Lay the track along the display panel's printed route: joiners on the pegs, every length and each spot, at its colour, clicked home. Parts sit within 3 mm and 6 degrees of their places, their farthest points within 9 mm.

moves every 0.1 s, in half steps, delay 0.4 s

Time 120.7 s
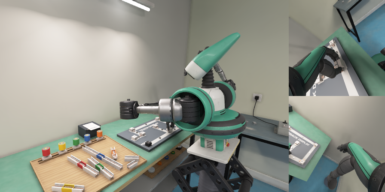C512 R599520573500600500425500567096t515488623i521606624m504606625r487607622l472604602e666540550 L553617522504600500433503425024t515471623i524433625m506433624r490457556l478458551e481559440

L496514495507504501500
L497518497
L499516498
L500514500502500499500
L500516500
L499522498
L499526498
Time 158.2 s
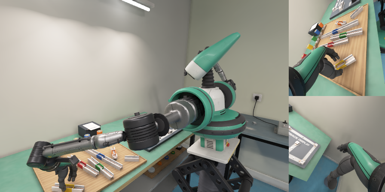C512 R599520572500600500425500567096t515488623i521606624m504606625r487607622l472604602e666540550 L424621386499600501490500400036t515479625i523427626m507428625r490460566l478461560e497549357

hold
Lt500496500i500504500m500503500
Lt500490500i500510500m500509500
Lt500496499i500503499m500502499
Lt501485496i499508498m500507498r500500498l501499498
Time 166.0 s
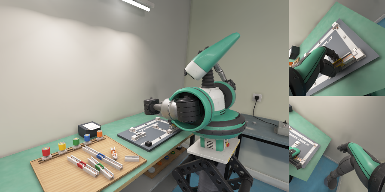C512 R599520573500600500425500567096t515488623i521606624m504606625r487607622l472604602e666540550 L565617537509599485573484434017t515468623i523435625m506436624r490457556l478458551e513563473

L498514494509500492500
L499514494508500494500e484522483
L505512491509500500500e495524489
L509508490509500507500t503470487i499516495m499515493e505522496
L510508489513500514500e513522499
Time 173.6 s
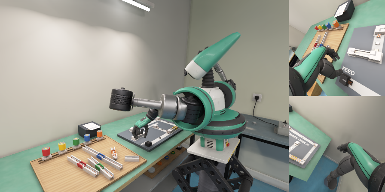C512 R599520573500600500425500567096t515488623i521606624m504606625r487607622l472604602e667540550 L496613476503600500599497515036t515479624i524428626m506428625r490460566l478461559e475540412

L412500433498472501500e521518428
L412500433498470501500e521518438
L411500432499470503500e521510447
L411500432499470503500
L412500433499470503500
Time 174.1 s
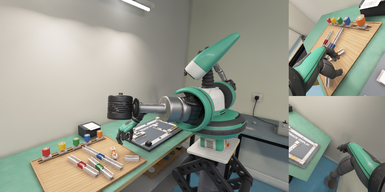C512 R599520573500600500425500567096t515488623i521606624m504606625r487607622l472604602e666540550 L473613459502600500592498540036t515479624i524428626m506428625r490460566l478461559e478542389

L412500433498470501500
L414500433499472503500
L415500434501472502500
L424502441501474502500
L435506450498478501500
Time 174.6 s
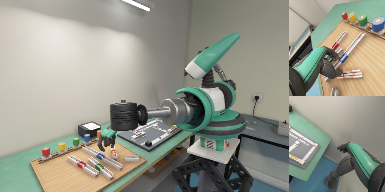C512 R599520573500600500425500567096t515488623i521606624m504606625r487607622l472604602e666540550 L451613442502600500578499562036t515479624i524428626m506428625r490460566l478461559e483545376

L451512462499484503500
L465514474499488503500e495496509
L480512485
L491508493
L498506496500498500500
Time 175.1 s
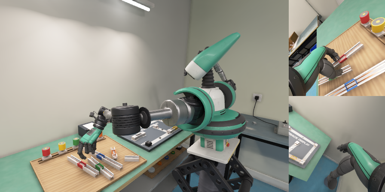C512 R599520573500600500425500567096t515488623i521606624m504606625r487607622l472604602e666540550 L430614427502600500562499579036t515479624i524428626m506428625r490460566l478461559e485546373

hold
hold
L503504501
L503508501501500502500
L502516499502500504500
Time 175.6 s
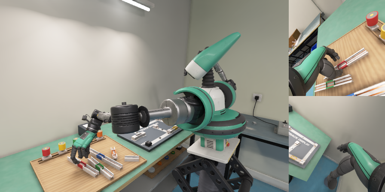C512 R599520573500600500425500567096t515488623i521606624m504606625r487607622l472604602e667540550 L425617423501600500557500582036t515479624i524428626m506428625r490460566l478461559e484546374

L502522499
L504528498
L502526499
L500520500
L500512500
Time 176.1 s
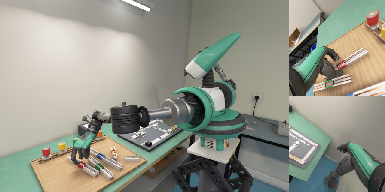C512 R599520573500600500425500567096t515488623i521606624m504606625r487607622l472604602e667540550 L425619423500600500557500582036t515479624i524428626m506428625r490460566l478461559e484546374

hold
L500502500
hold
Lt500494500i500506500m500505500
Lt500488500i500511500m500511500
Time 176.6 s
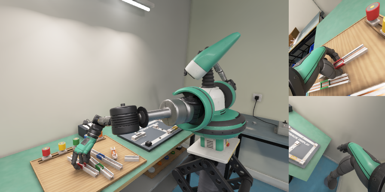C512 R599520573500600500425500567096t515488623i521606624m504606625r487607622l472604602e667540550 L426624423500600500557500582036t515479624i524428626m506428625r490460566l478461559e483547375

Lt501494499i500503499m500502499
Lt501484496i499507498m499507498r500500498l501500498
Lt503475490i498512496m499510495r500500497
Lt503469487i498517495m499515494l501500497
Li498517494r500500497
Li497518493m500516493r500500497l501500497
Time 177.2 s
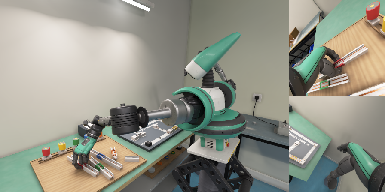C512 R599520573500600500425500567096t515488623i521606624m504606625r487607622l472604602e667540550 L426625423500600501557500582022t515471625i524435626m507435625r490460566l478461559e483547375

Lr500500497
Lt504470487i498517494r500500497l500500498
Lr500499497l500500498
L500498500
L500494500
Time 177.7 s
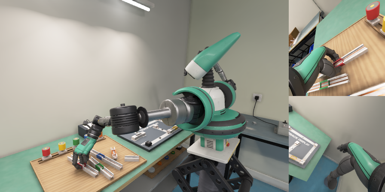C512 R599520573500600500425500567096t515488623i521606624m504606625r487607622l472604602e667540550 L426625423500600501557500582018t515468623i524435625m506435624r490460562l479461556e483547375

L500488500r499499498l500499499
L503480501
L504472505501502502500
L511462515502506499500r500499499l500499499
L520456526502512499500
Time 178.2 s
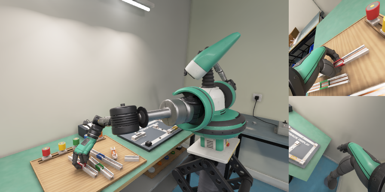C512 R599520573500600500425500567096t515488623i521606624m504606625r487607622l472604602e667540550 L426624423500600501557500582018t515468624i525436625m507435624r491459558l479461553e483547375

L533460540501518497500
L545468553501524497500
L556478565501532497500
L567486574501536497500e493488509
L575494577500538496500e489488520
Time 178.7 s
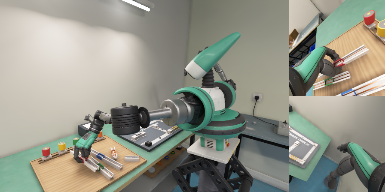C512 R599520573500600500425500567096t515488623i521606624m504606625r487607622l472604602e667540550 L428617426500600502560499580018t515468624i525436625m507435624r490458556l478459551e484546373

L576496576500538496500e487490525
L578500575500540496500e487492525
L580500574500540496500e485494531
L582500573502540495500e484494539
L583500571502538495500e483490542
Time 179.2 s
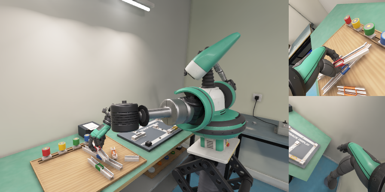C512 R599521573500600500425500567096t515488623i521606624m504606625r487607622l472604602e666540550 L443612442502600502579497561018t515468624i525436625m507435624r490458556l478459551e483544376

L584498568500538496500e483490547
L585500566500538496500e484490553
L587500565500540496500e485490557
L588500562500540496500e487490560
L589500559498540494500e489492570
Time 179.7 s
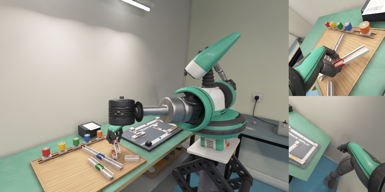C512 R599520573500600500425500567096t515488623i521606624m504606625r487607622l472604602e667540550 L463612460506600501595494530018t515468624i525436625m507435624r490458556l478459551e479542385

L591498559498538494500e491492574
L590498557498538494500t505469487m498516493r500499500l500499500e495494574
L591498554500540496500e501494574
L591498550500540496500e503494573
L592500547498538494500e508496579
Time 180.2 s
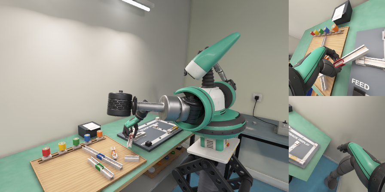C512 R599520573500600500425500567096t515488623i521606624m504606625r487607622l472604602e666540550 L486612476509600497600491496018t515468624i525436625m507435624r490458556l478459551e476540400

L590502546498538494500e512500578
L586496548498538496500e514496572
L579502536498534496500e514504563
L567500530498528496500e518502557
L551504522498522496500
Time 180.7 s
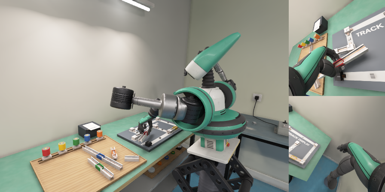C512 R599521572500600500425500567096t515488623i521606624m504606625r487607622l472604602e666540550 L509612489510599491592487463018t515469624i524436625m506436624r490457556l478458551e476539420

L538508516499516498500
L521510508500510500500
L510508502
L503504501
L500504500
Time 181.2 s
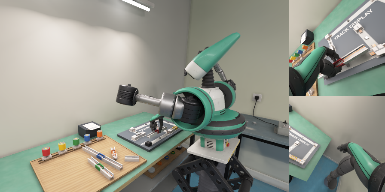C512 R599520573500600500425500567096t515488623i521606624m504606625r487607622l472604602e666540550 L528613498510599487578484440018t515469624i524436625m506436624r490457556l478458551e480539436

hold
hold
hold
L497498497500502496500
L496498495499502494500
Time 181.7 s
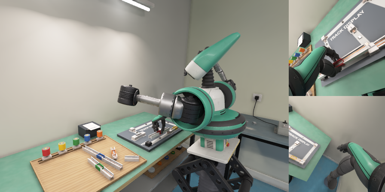C512 R599520573500600500425500567096t515488623i521606624m504606625r487607622l472604602e666540550 L531615499509599486576484436018t515469624i524436625m506436624r490457556l478458551e481540439

L497508497
L500518500498500501500
L503518503497500503500
L504510505
L503504503500500500500
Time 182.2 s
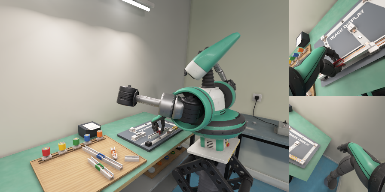C512 R599520573500600500425500567096t515488623i521606624m504606625r487607622l472604602e666540550 L530615499512598486575482436018t515469624i524436625m506436624r490457556l478458551e480540437

L501502502501500497500
L499504498505500496500
L499508498507500495500
L500514496507500495500
L499516494
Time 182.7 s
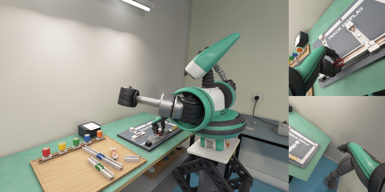C512 R599520573500600500425500567096t515488623i521606624m504606625r487607622l472604602e666540550 L531618499511598485575482436018t515469624i524436625m506436624r490457556l478458551e480542439

L502512495
L504506494502500499500
L506502493504500505500t503469486i497515495
L508502492508500509500e506496513
L508504492513500514500
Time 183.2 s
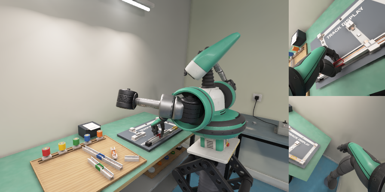C512 R599520573500600500425500567096t515488623i521606624m504606625r487607622l472604602e666540550 L531621499514598488574482435018t516468624i524436625m506436624r490457556l478458551e479544436

L508506492516500517500
L506506493510500513500
Lt503470487
hold
hold
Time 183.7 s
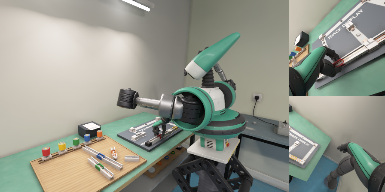C512 R599520573500600500425500567096t515488623i521606624m504606625r487607622l472604602e666540550 L532622498507600496575492435018t515469624i524436625m506436624r490457556l478458551e480544438

Lt501484495i499508498m500508497
Lt500501500i500501500m500501500
Li500499500m500499500
Lt500502500i500499500m500499500
Lt500502500i500499500m500499500
L501502497t500503500i500498500m500498500
hold
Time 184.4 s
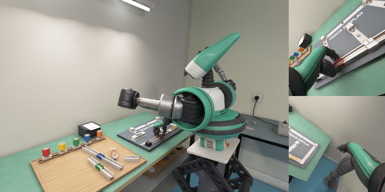C512 R599521573500600500425500567096t515488623i521606624m504606625r487607622l472604602e666540550 L532622498502600499575498434019t515469624i524435625m506435624r490457556l478458551e481545440

Li499499499
L500498500m499500499
L499492503
L499484503
L499478503t500501500i500501500
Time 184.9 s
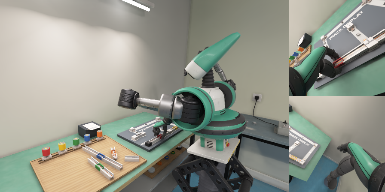C512 R599520573500600500425500567096t515488623i521606624m504606625r487607622l472604602e666540550 L532623497503600499575497434026t515472624i524431626m506431625r490457556l478458551e481545440

L502476499t500502500m501501501r500502504l500500503
L505480496r500501504l501502505
L511488491503500501500i500500501r500502507l501503504
L518494486503502503500m500500501l501502504e505494511
L521502484r500501505l500501504
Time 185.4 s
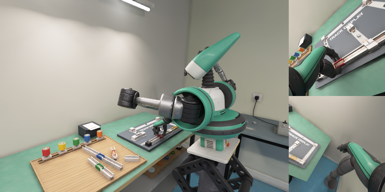C512 R599520573500600500425500567096t515488623i521606624m504606625r487607622l472604602e666540550 L532620498503600499575497434027t515473624i523431625m505431624r490457556l478458551e480544439

L517506488502502504500r500500502l500500503
L510512493t500501501r500500502
L503516497
L499520498
L501522497
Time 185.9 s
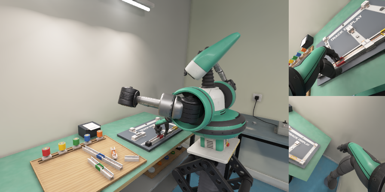C512 R599520573500600500425500567096t515488623i521606624m504606625r487607622l472604602e666540550 L535617495501600500575499434028t515475624i523431626m506431625r490460564l479461558e481542441

L505528496m500499500
L506536493m500498501
L507542491m501497502
L509542490i501500500
L510542489m501497503
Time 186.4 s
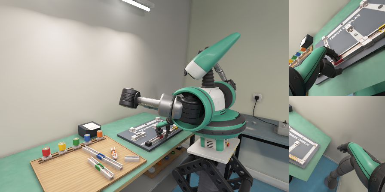C512 R599520573500600500425500567096t515488623i521606624m504606625r487607622l472604602e666540550 L536620495500600502575501434029t515476625i523431626m506433624r490460566l478461559e482545443

hold
Lm501498504
hold
Li501503501
L506536493m501499504e499508498
